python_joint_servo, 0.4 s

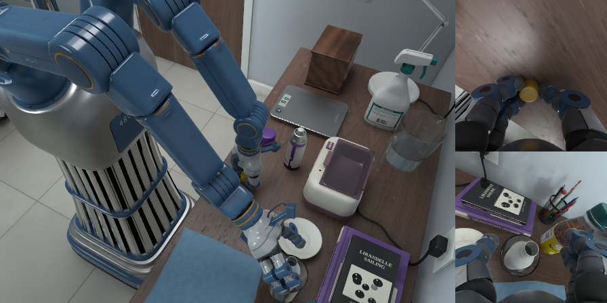R joints -2 68 -13 83 15 -30 48, 715 -196 948, 84 -9 -54, 12 -93 35, 90, tips 0 -57 116, 15 55 118, -16 55 118. L joints -33 85 -37 80 36 33 132, 513 28 822, 0 0 -100, 77 -64 0, 17, tips 0 21 115, 16 -19 117, -16 -19 117. Torso joints 292. Camera 721 -500 1631, -28 56 -78, 88 47 1
right.servo_j([-0.043, 1.181, -0.231, 1.450, 0.258, -0.522, 0.844])
right.gripper.move(0.090)
right.move_thumb(0.000, -0.057, 0.116)
right.move_index(0.015, 0.055, 0.118)
right.move_middle(-0.016, 0.055, 0.118)
left.servo_j([-0.575, 1.476, -0.645, 1.392, 0.637, 0.570, 2.311])
left.gripper.move(0.017)
left.move_thumb(0.000, 0.021, 0.115)
left.move_index(0.016, -0.019, 0.117)
left.move_middle(-0.016, -0.019, 0.117)
torso.move(0.292)

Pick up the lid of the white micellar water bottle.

right.servo_j([-0.045, 1.179, -0.232, 1.450, 0.260, -0.520, 0.843])
right.gripper.move(0.096)
right.move_thumb(0.000, -0.060, 0.116)
right.move_index(0.015, 0.058, 0.117)
right.move_middle(-0.016, 0.058, 0.118)
left.gripper.move(0.003)
left.move_thumb(0.000, 0.016, 0.114)
left.move_index(0.015, -0.016, 0.116)
left.move_middle(-0.015, -0.016, 0.116)
